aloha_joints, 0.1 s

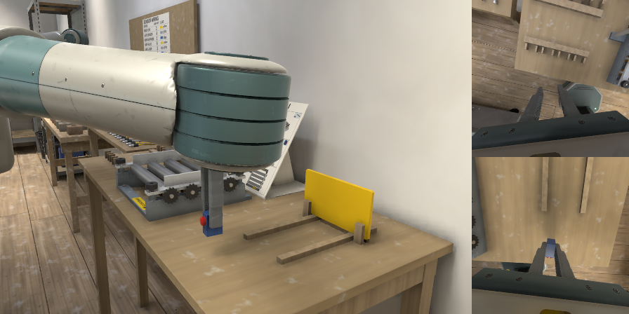R joints 70 76 -73 137 -96 91 76, 397 -371 81, 1 0 -100, -27 -96 0, 21. L joints 107 77 -96 123 -81 97 -123, 450 433 193, 0 0 -100, 19 -98 0, 38. Torso joints 675. Base. Camera -27 -907 375, 65 72 -24, 74 -67 1
[1.870, 1.348, -1.670, 2.140, -1.409, 1.695, -2.148, 0.30, 1.219, 1.328, -1.277, 2.398, -1.672, 1.593, 1.328, 0.16, 0.675, 0.000, 0.000, 0.000]

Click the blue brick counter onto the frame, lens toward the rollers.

[1.873, 1.346, -1.668, 2.137, -1.405, 1.699, -2.149, 0.30, 1.344, 1.188, -1.235, 2.384, -1.545, 1.719, 1.236, 0.07, 0.673, 0.000, 0.000, 0.000]
